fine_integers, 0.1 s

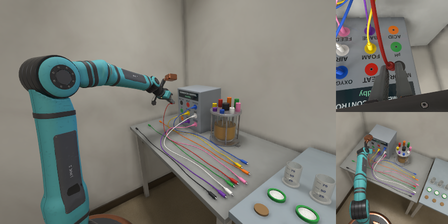R 594 566 975, 64 39 -66, -55 84 -5, 12. Base. Camera 345 -469 1251, 19 93 -31, 97 -22 -7
59407,56630,97524,-6826,22018,2463,1233,0,0,0

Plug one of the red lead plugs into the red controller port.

61388,54574,96905,-4713,21756,2054,31,9,6,-1
